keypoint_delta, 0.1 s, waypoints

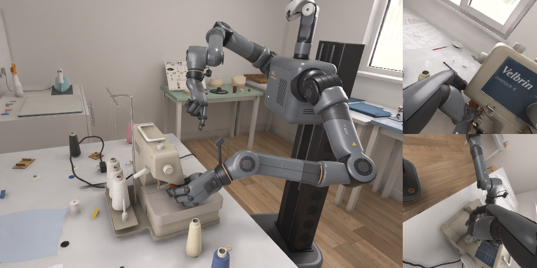R -24 311 910, -42 91 6, 52 30 -80, 0, tips 35 77 95, 30 110 121, 6 40 65, -13 38 60. L -49 449 645, -74 49 46, 43 -19 88, 10, tips 16 -24 124, 24 -57 125, 6 -44 75, -13 -40 66. Base. Camera 1312, 2 38 92, 100 -6 0

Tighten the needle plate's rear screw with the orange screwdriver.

R499500500499499503504502495t500500500i500499500m500500501r500500500 L493502493508502504514498524t501489498i499507497m500500497r500500498 B500500499
